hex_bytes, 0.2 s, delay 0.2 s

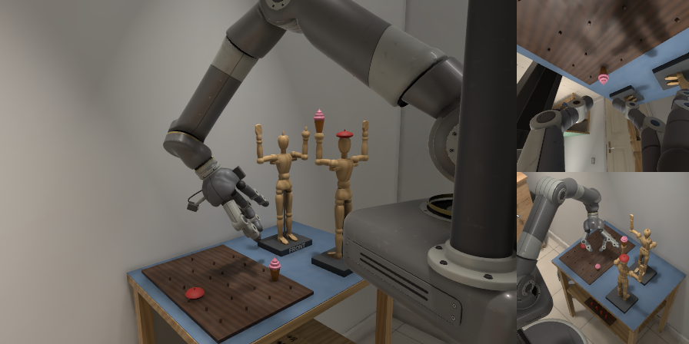R -17 300 832, 58 81 -1, 8 -5 100, 33, tips 0 -29 176, 30 122 159, 0 27 178, -30 123 158. Camera 454, -1 19 98, 100 3 0

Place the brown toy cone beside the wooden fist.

7EC80E908800800800C83800800800800800800800800800800800800
